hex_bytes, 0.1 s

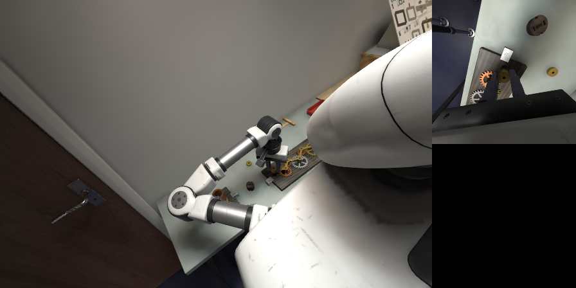R 63 680 504, 1 100 0, -92 1 39, 24. Base. Camera 746, -18 68 71, 97 26 0

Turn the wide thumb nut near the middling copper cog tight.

8007FF8007ED8068C1A42800800800
